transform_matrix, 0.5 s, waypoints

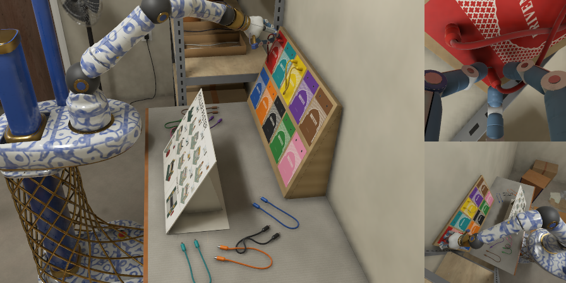R 777 286 330, 84 28 -46, -45 84 -30, 20, tips 0 -18 146, 16 9 146, -16 9 147. Base. Camera 336 -1326 963, 10 81 -57, 99 -12 -1
matrix: -0.300 -0.450 0.841 0.777 -0.464 0.839 0.284 0.286 -0.834 -0.305 -0.461 0.330; gripper: 0.020; thumb: 0.000 -0.018 0.146; index: 0.016 0.009 0.146; middle: -0.016 0.009 0.147
base: 0.000 0.000 0.000

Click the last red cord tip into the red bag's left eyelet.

matrix: -0.301 -0.282 0.911 0.776 -0.461 0.879 0.119 0.287 -0.835 -0.384 -0.394 0.332; index: 0.016 0.010 0.147
